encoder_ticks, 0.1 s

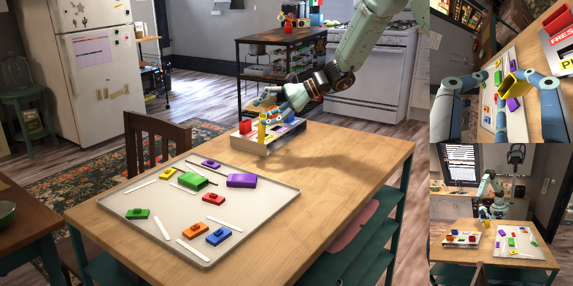R joints 24 35 106 101 53 40, 620 -69 184, 73 52 -45, -39 -23 -89, 56, tips 0 -34 147, 32 18 147, -32 18 147. Torso joints 306. Base. Camera -38 828 574, 64 -65 -40, -73 -68 -6
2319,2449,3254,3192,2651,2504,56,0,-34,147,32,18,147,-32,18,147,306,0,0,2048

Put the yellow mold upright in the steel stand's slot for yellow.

2311,2440,3269,3386,2558,2483,41,0,-35,147,24,16,145,-24,15,145,306,0,0,2048
